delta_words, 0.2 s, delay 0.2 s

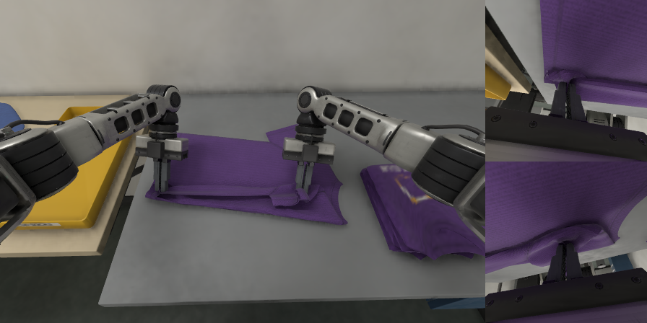R 143 469 321, -9 79 -60, 99 0 -15, 4. L -199 471 334, -9 79 -61, 99 1 -14, 4. Base. Head 0 49. Camera 1303, 0 75 66, 100 0 0

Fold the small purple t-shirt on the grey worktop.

R up 4 near 2 tipaway 1 cw 3 tipright 1 close 4 L left 1 up 3 near 1 tipaway 1 ccw 3 close 3 B500500500 E499499
